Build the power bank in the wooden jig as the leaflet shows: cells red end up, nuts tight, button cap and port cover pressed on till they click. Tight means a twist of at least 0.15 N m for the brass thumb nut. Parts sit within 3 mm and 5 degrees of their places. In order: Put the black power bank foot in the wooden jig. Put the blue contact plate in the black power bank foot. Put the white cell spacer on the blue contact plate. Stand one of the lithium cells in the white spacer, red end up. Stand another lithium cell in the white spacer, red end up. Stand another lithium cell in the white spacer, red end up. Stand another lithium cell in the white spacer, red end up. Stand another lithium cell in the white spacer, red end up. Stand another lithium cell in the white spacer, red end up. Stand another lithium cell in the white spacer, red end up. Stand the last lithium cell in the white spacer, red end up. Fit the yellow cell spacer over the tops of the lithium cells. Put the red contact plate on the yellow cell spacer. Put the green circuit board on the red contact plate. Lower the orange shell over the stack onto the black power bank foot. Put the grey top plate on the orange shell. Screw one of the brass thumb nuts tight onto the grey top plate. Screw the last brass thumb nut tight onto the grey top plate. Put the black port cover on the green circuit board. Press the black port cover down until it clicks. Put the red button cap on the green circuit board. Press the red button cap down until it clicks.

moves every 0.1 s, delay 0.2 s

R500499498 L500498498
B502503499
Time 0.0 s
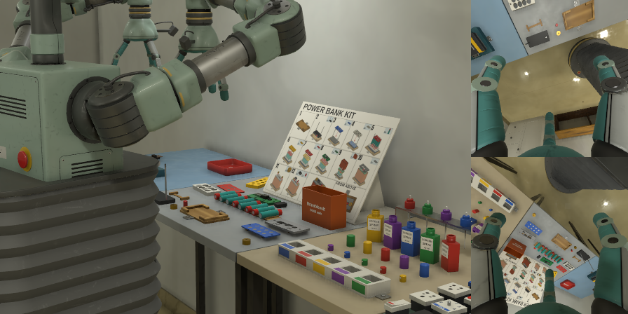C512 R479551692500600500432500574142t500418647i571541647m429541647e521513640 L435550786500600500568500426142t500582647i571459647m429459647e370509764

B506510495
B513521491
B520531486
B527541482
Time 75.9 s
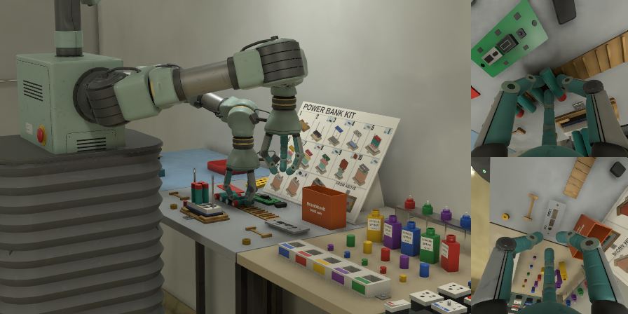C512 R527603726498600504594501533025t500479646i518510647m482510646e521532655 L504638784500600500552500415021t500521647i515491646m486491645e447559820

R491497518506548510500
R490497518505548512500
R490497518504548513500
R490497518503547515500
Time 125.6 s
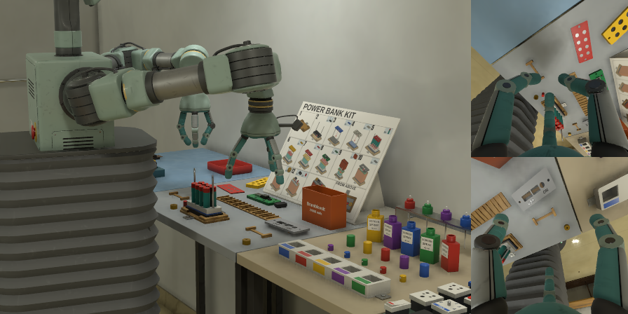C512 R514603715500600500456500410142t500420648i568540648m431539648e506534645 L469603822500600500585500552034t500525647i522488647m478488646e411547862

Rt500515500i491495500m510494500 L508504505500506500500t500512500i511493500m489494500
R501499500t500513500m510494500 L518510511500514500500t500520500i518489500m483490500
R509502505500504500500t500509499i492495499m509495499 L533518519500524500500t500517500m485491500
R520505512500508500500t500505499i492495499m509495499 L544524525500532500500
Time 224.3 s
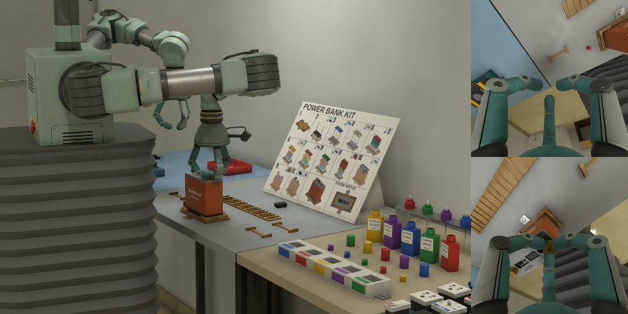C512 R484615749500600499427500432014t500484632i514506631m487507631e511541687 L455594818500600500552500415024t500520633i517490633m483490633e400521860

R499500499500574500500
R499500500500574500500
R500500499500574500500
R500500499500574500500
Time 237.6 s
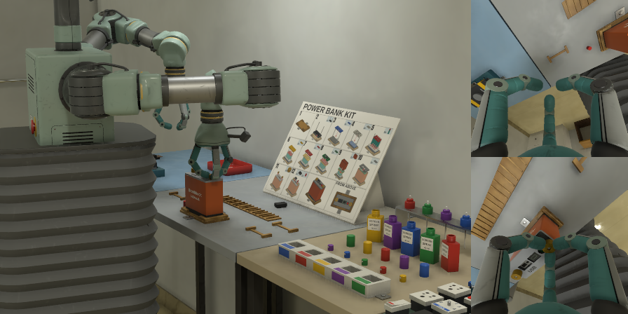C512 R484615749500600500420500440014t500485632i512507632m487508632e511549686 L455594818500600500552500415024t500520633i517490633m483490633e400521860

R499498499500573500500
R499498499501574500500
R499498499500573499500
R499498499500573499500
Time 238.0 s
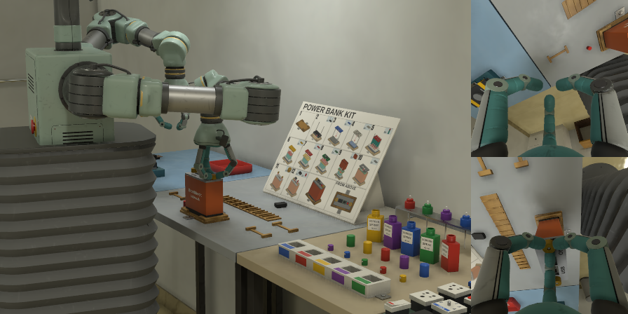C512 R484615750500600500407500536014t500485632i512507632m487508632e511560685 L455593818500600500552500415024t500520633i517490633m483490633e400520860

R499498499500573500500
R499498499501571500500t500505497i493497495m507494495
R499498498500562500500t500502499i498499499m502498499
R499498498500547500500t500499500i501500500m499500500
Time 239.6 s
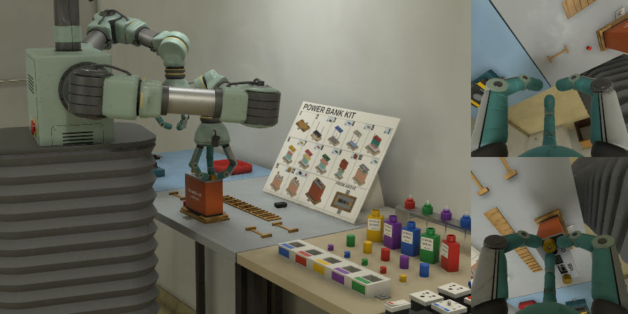C512 R484615750501600500404501526026t500479632i518511632m482511632e511557685 L455594818500600500552500415024t500520633i517490633m483490633e400521860

R499499499500427500500
R499498499500427500500
R499499499500427501500
R500498498500427500500
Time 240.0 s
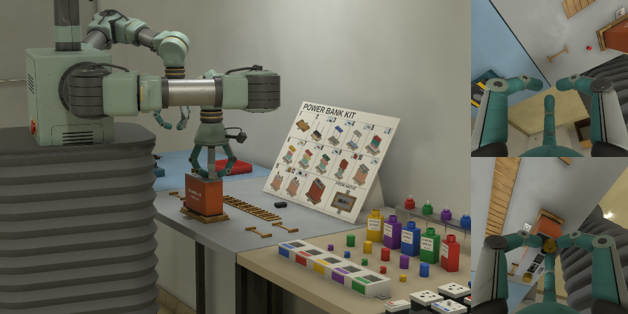C512 R484615750501600500419500441027t500478632i518511632m482511632e511549686 L455594818500600500552500415024t500520633i517490633m483490633e400521860

R500499498500427500500
R499498499500427500500
R499499499500427500500
R499499499500428500500
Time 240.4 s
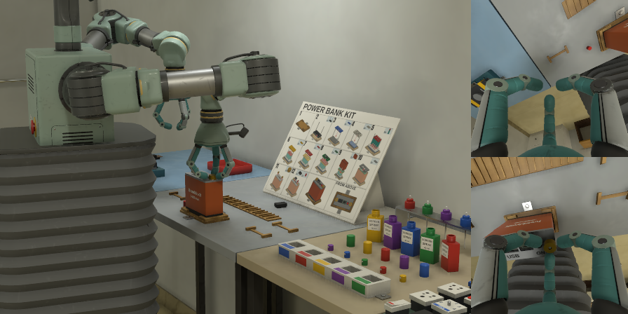C512 R484615750500600500496500400027t500478632i518511632m481511632e511541687 L455594818500600500552500415024t500520633i517490633m483490633e400521860

R500499498500427500500
R499499499500427500500
R500498499500427500500
R499498499500427500500
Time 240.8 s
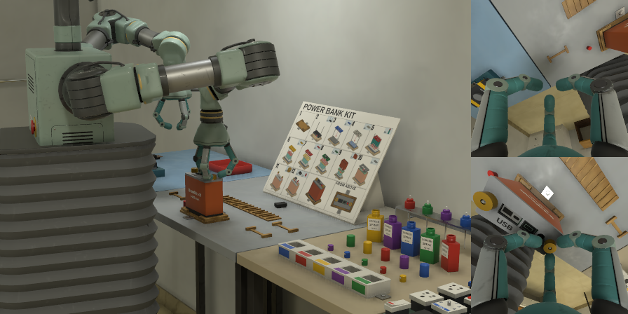C512 R483615750500600500575500434027t500478632i518511632m481511632e510534688 L455594818500600500552500415024t500520633i517490633m483490633e400521860

R499498498499427500500
R499499498500427500500
R499499499500427500500
R500499499500429500500t500504500i497498500m503498500
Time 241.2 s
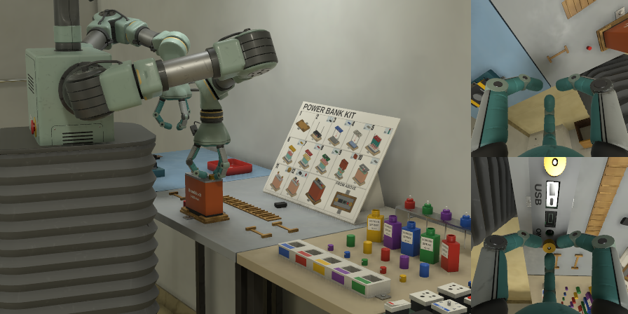C512 R483615750500600500596500529027t500478632i518511632m481511632e508527690 L455594818500600500552500415024t500520633i517490633m483490633e400521860

R500499499500438500500t500505500i496498500m508495500
R500499499500451500500m504498500
R499499499500470500500t500504500i496498500m504497500
Rt500498500i496498500m499500500
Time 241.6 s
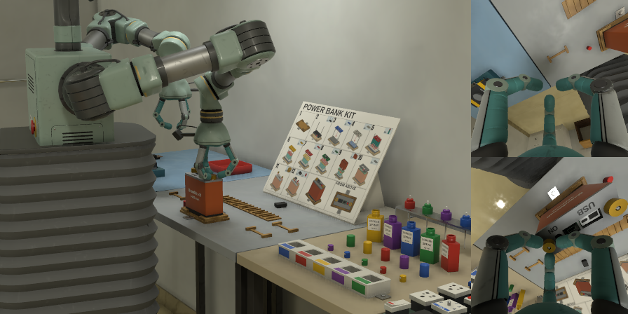C512 R484615750500600500543500590019t500482632i516509632m485509633e507523691 L455594818500600500552500415024t500520633i517490633m483490633e400521860

Ri496498500
Rt500501499i498499499m504499498
Rt500506497i495497495m508496495
Rt500509496i492495493m511494493
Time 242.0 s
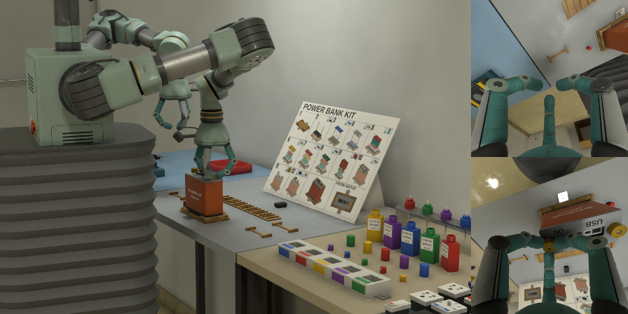C512 R484615750500600500526500597018t500481632i513508633m485508633e506523692 L455594818500600500552500415024t500520633i517490633m483490633e400521860

R499499498500502500500t500505497i494496495m508496495
R499499498500511500500
R499498498500524500500t500504498
R499498499500544500500
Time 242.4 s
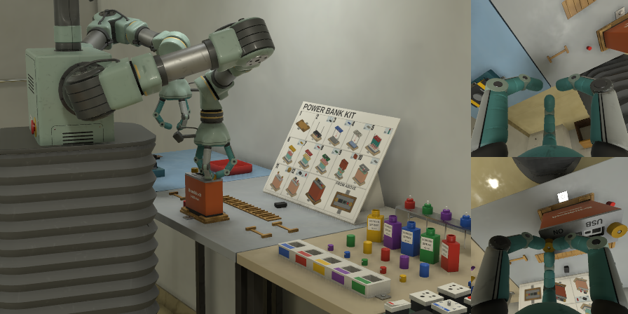C512 R484615750500600500526500596014t500484632i512507632m487507632e506523692 L455594818500600500552500415024t500520633i517490633m483490633e400521860

R499498499500559500500i494497496e505514496
R499499499500569500500
R499499499501572500500t500505497i493497496m508495495
R499499499501573499500t500506497i492496495m509494494
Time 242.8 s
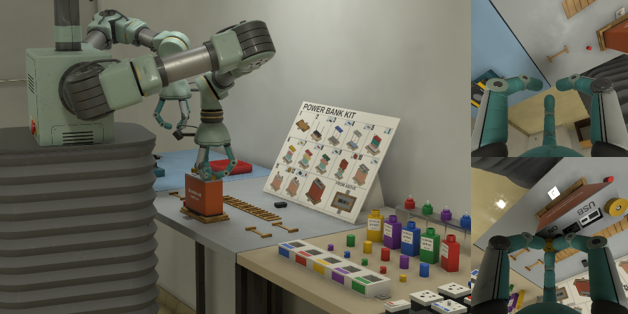C512 R484615750500600500566500575014t500484632i512507632m487508632e507525691 L455594818500600500552500415024t500520633i517490633m483490633e400521860

R498498499500573499500t500507496i491495494m510494493
R498499499500573500500
R499499499500574500500
R499499499501574500500
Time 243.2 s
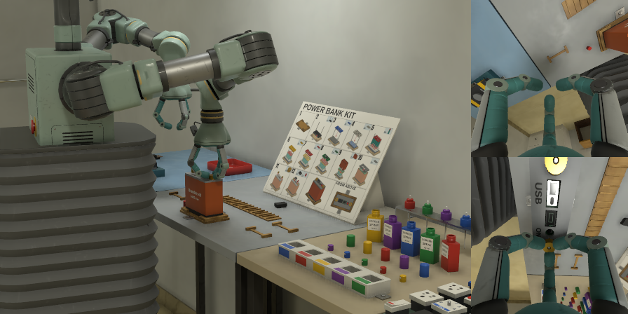C512 R484615749500600500600500497014t500484632i512508632m487508632e509531689 L455594818500600500552500415024t500520633i517490633m483490633e400521860

R499498499500573499500
R499498499500573499500
R499498500500573500500
R499499500501573500500
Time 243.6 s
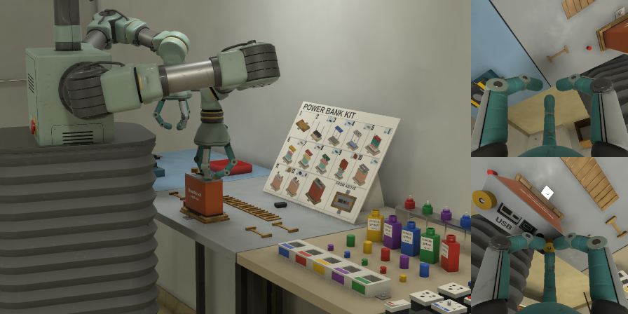C512 R484615749500600500559500419014t500484632i512508632m487508632e510536687 L455594818500600500552500415024t500520633i517490633m483490633e400521860

R499499499501573500500
R499499499500573499500
R499498499500573500500
R499499499500573500500
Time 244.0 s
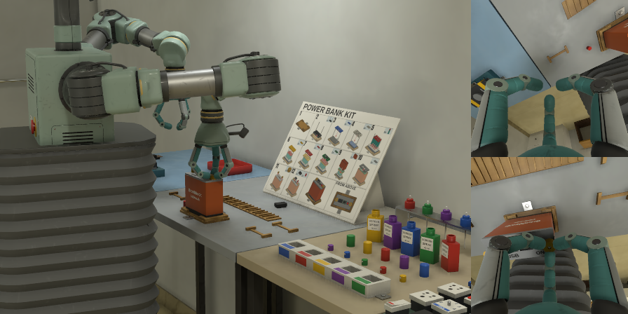C512 R484615749500600500464500407014t500484632i513507632m488508632e511545686 L455594818500600500552500415024t500520633i517490633m483490633e400521860

R499499499500573500500i490496493
R499499499500573500500
R499499499500573500500e499527499
R499498499500573500500
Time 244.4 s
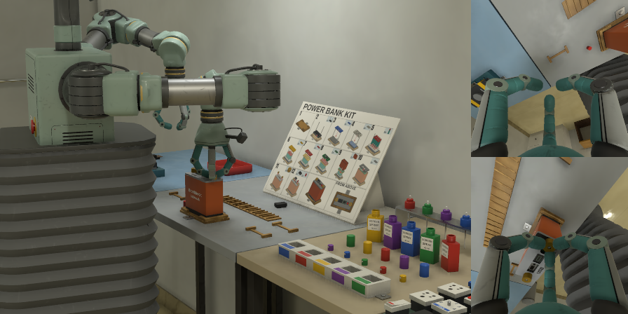C512 R484615750500600500404500470014t500484632i513508632m487508632e511552686 L455594818500600500552500415024t500520633i517490633m483490633e400521860

R499498498500573500500
R499498499500573500500
R499498499500573499500
R499498499500573499500
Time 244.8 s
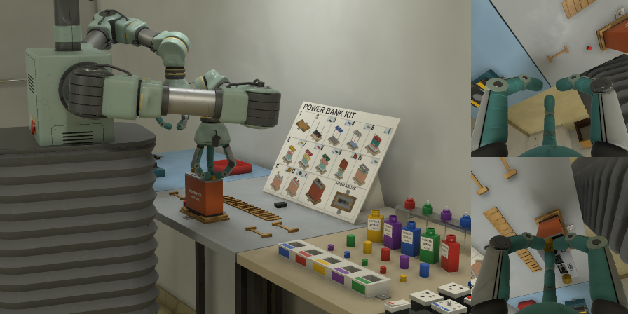C512 R484615750500600500417500556014t500484632i512508632m487508632e511562685 L455594818500600500552500415024t500520633i517490633m483490633e400521860

R499498499500571499500t500505497i493497496m508495495
R499498499501562500500t500502499i497499499m503498499
R499499499501547500500t500499500i501500500m499500500e495521501
R499498499500519500500t500498500i502501500m498501500
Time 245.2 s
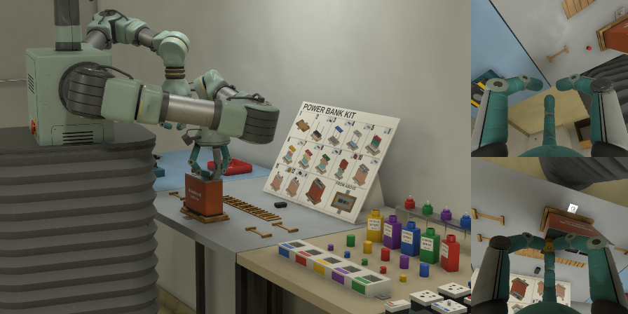C512 R484615750500600499481501598014t500484632i512508632m487508632e510568686 L455594818500600500552500415024t500520633i517490633m483490633e400521860

R499498499500490500500t500497499i503502499m497502499
R499498499500460500500t500496499i503502499m497502499
R499499498500440500500i503502500
R500499498500430500500t500498500m498501500
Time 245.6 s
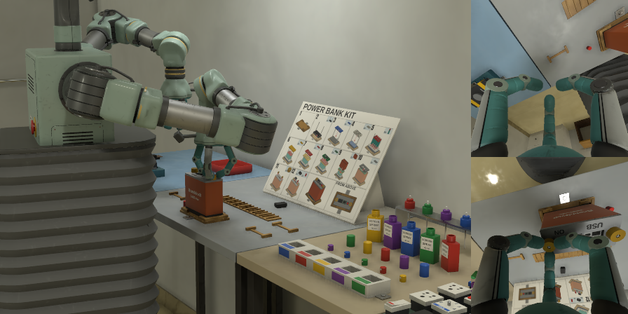C512 R484615750500600500515500599019t500482632i514509632m485509633e508572687 L455594818500600500552500415024t500520633i517490633m483490633e400521860

R500499498500428500500t500499501i502501501
R500499499500428500500m499500501
R499499499500427500500t500500501
R499499499500427500500m499500500e502477501
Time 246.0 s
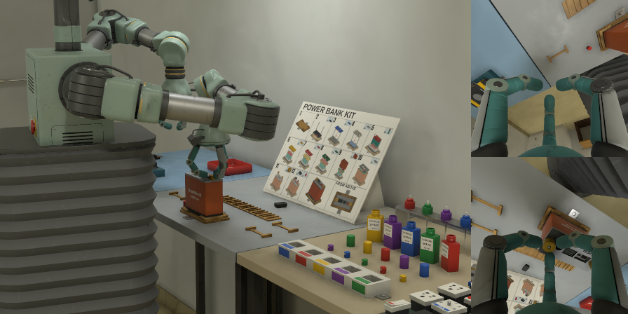C512 R484615750500600500441500581025t500479632i517510632m483510632e510564685 L455594818500600500552500415024t500520633i517490633m483490633e400521860

R499498499500427500500
R499498499500427500500
R499498499500427500500
R499499498500427500500
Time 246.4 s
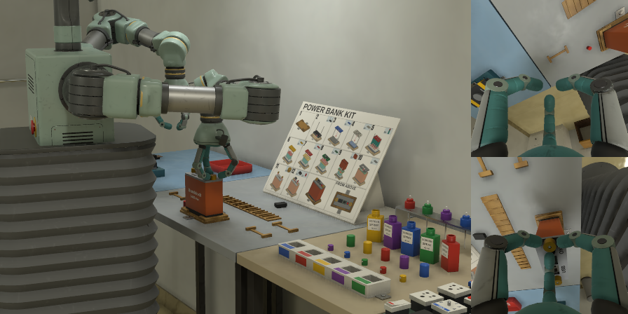C512 R484615750500600500400500493026t500478633i518511632m482510632e511553685 L455594818500600500552500415024t500520633i517490633m483490633e400521860

R499499498500427500500
R499499499500427500500
R499498499500427500500
R500498499500427500500
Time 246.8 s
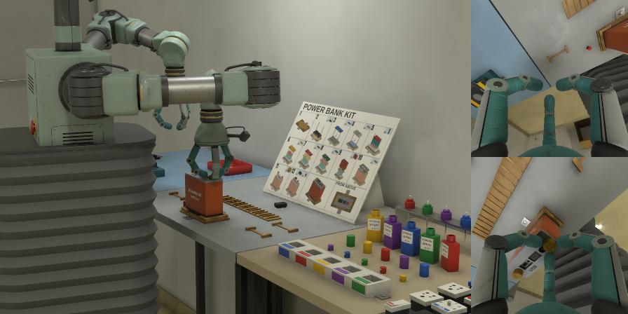C512 R483615749500600500443500418026t500479633i518511632m482510632e511545686 L455594818500600500552500415024t500520633i517490633m483490633e400521860

R500498499500427500500
R500499499500427500500
R499499498500427500500e497486504
R499499498500427500500
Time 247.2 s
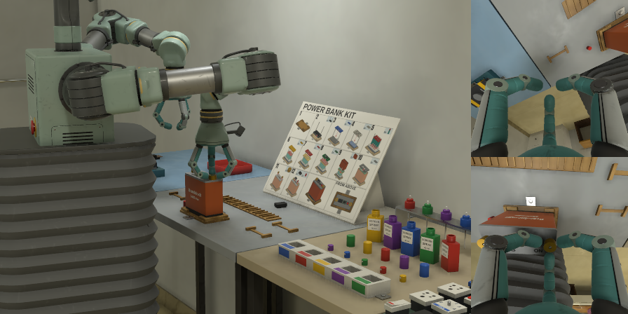C512 R484615750500600500518500402026t500479633i518511632m482510632e511539687 L455594818500600500552500415024t500520633i517490633m483490633e400521860

R499499498499427500500
R500499499500427500500
R500498499500427500500
R499499499500427501500
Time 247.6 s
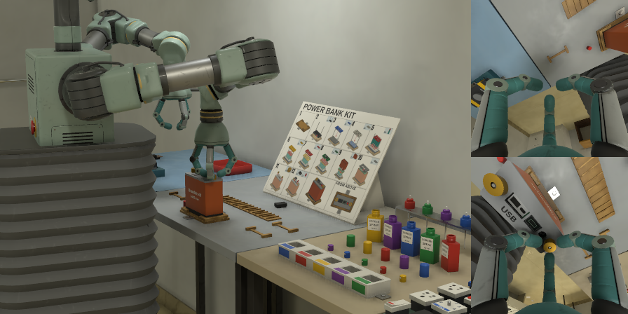C512 R484615749500600500588500453026t500479633i518511632m482510632e510533688 L455594818500600500552500415024t500520633i517490633m483490633e400521860

R499499499500427500500
R499499499500427500500
R499498499500429500500t500505500i497498500m503498500
R499499498499438500500i496497500m504498500
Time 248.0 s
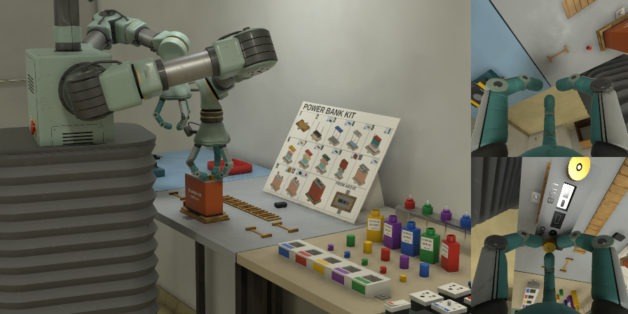C512 R484615750500600500587500550026t500479633i518511632m482510632e508527690 L455594818500600500552500415024t500520633i517490633m483490633e400521860

R499499499500451500500t500505500
R500499499500471500500t500504500i496497500m504498500
R500499499500486500500t500499500i496498500m504498500
Rt500500499i498499499m502499499
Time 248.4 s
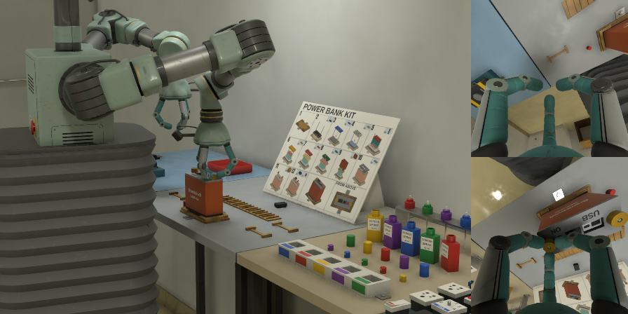C512 R483615750500600500532500595018t500483633i515508632m485509632e507524691 L455594818500600500552500415024t500520633i517490633m483490633e400521860

Rt500504497i495497496m505497496
Rt500508495i491495493m509495493
R499499499500503500500t500509495i490495492m510495492
R499498499500512500500t500510494i487493491m513493491
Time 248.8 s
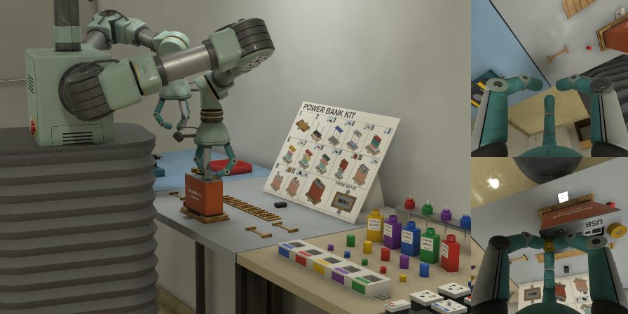C512 R484615750500600499526500597015t500484632i513507632m486507632e506523692 L455594818500600500552500415024t500520633i517490633m483490633e400521860

R499498499501524500500t500510494i487493490m513493490
R499498499501540500500
R499498499501554500500i486493489
R499498499500562500500
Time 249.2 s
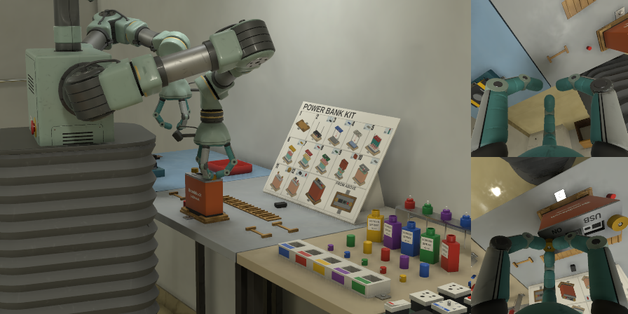C512 R484615750500600500543500591014t500485632i513507632m487508632e507524691 L455594818500600500552500415024t500520633i517490633m483490633e400521860

R499498499500565500500t500510493i485492488m514492489
R499498499500565499500t500512492i483491486m516490487
R499498499500565499500t500513491i482490484m518489485
R499498499500562500500t500514490i481489483m519489483
